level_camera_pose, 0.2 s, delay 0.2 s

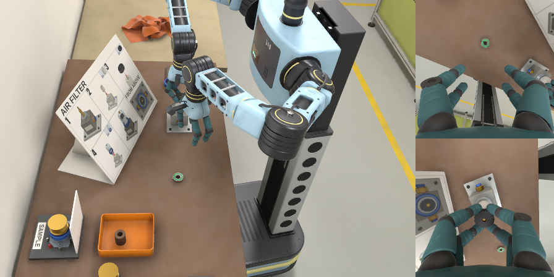R -13 988 1152, 0 100 0, 97 0 -25, 7, tips 19 -12 128, 19 11 129, -19 9 128, -19 -8 128. L 32 904 905, 0 100 0, -51 0 86, 65, tips 19 41 131, 19 -40 131, -19 -40 131, -19 40 131. Base. Camera 1109, 6 72 70, 100 -8 0
R497747538500600500597500475007t500500500i500500500m500500500r500500500 L508726476500600500449500586065t500500500i500500500m500500500r500500500 B500500500

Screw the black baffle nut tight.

R497747538500600500589500454000t499517491i502472482m502476485r502524486 L508726477500600500449500586065
